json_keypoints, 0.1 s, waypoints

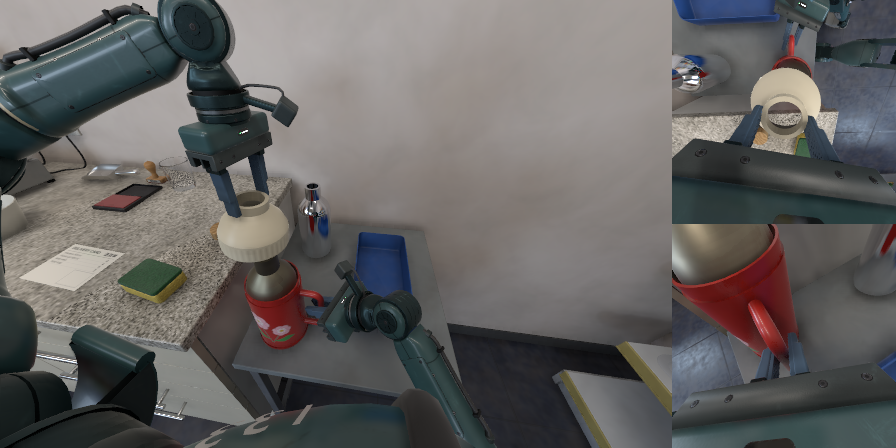R 365 159 100, 18 80 -58, 97 -22 0, 13. L 366 259 363, 0 0 -100, -99 10 0, 58. Base. Head 18 38. Camera 111 26 554, 75 24 -61, 31 -95 0
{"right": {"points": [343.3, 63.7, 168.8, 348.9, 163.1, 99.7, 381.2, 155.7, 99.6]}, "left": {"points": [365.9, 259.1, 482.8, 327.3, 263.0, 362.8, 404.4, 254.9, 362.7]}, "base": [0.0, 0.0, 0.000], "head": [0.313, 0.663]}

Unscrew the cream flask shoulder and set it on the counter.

{"right": {"points": [343.5, 63.5, 169.1, 354.8, 161.4, 100.0, 374.6, 156.9, 99.8]}, "left": {"points": [424.6, 333.2, 500.2, 392.6, 336.5, 380.2, 456.4, 329.6, 380.2]}, "base": [0.1, 0.3, -0.001], "head": [0.301, 0.663]}
